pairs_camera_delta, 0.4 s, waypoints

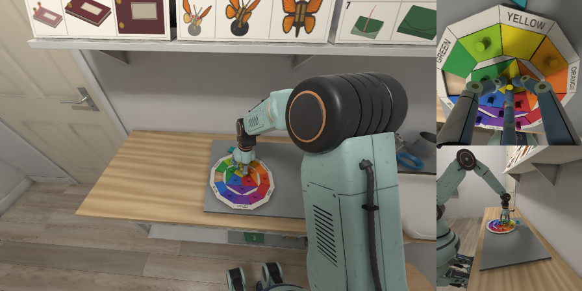R 110 111 739, 0 70 71, 93 26 -26, 14, tips 0 -14 147, 12 7 147, -14 9 147. Base. Camera 660, 0 -69 -72

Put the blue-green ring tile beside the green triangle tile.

position x=-2 y=-28 z=-16 rotation rx=+6.9 ry=-3.4 rz=-2.1 grip=+18 thumb thumb_x=+0 thumb_y=-10 thumb_z=+0 index index_x=+8 index_y=+4 index_z=+0 middle middle_x=-6 middle_y=+4 middle_z=+0
